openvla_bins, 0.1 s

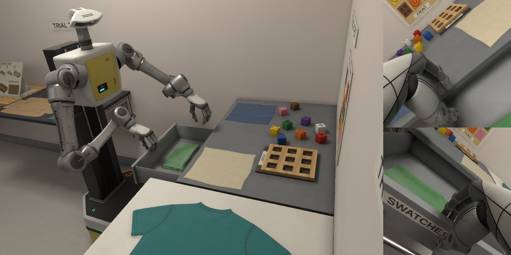R -219 104 1525, 26 88 39, 88 -5 -48, 35, tips 14 26 134, 25 76 135, 7 76 135, -11 77 131. L 46 -38 1527, 12 88 46, -85 -14 50, 35, tips 14 -25 134, 24 -76 135, 6 -76 135, -11 -76 131. Base. Camera 1528, -11 -88 -47

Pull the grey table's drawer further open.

129 125 125 128 128 128 94 128 127 128 128 130 128 128 130 128 128 129 128 127 130 129 128 128 129 106 128 129 128 128 127 128 128 127 128 128 128 128 128 128 128
